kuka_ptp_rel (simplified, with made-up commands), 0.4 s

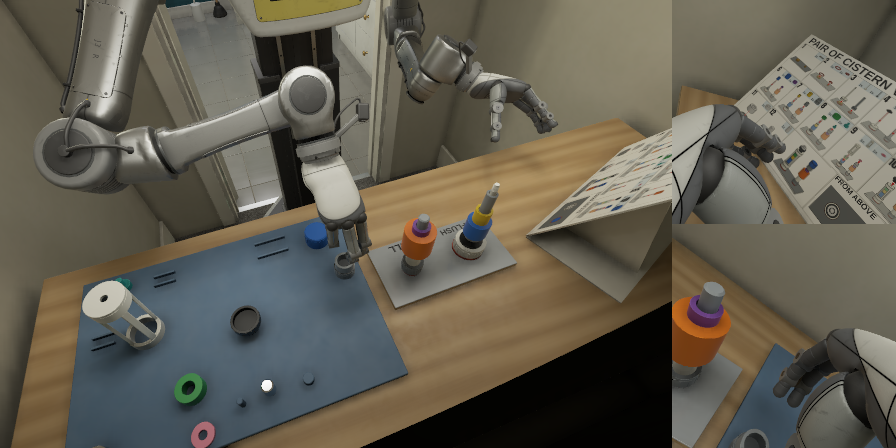R joints 42 38 -70 129 15 -96 87, 519 -75 119, 0 2 -100, 100 0 0, 49, tips 13 18 134, 26 83 135, 7 83 135, -11 44 71. L joints -32 18 -20 132 -54 -60 141, 399 361 133, 89 -6 -46, -7 -100 0, 104, tips 9 10 133, 25 -112 135, 6 -113 135, -11 -113 131. Torso joints 785. Base. Camera 845 -191 600, -59 18 -79, 33 94 -3

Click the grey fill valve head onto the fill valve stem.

R: PTP_REL {A1 -2.36, A2 -0.19, A3 -1.83, A4 -3.13, A5 -3.18, A6 3.03, A7 -0.54}
